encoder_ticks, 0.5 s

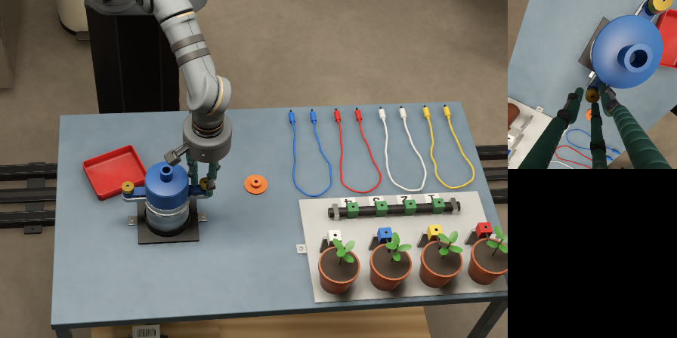R joints 9 -34 49 74 -18 66 -160, 625 174 148, 0 0 -100, -23 -97 0, 35. Torso joints 823. Camera 1650 99 1634, -58 10 -81, 7 99 7
2146,1658,2606,2892,1845,2803,233,35,823

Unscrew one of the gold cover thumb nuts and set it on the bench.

2133,1672,2602,2902,1842,2795,988,35,823
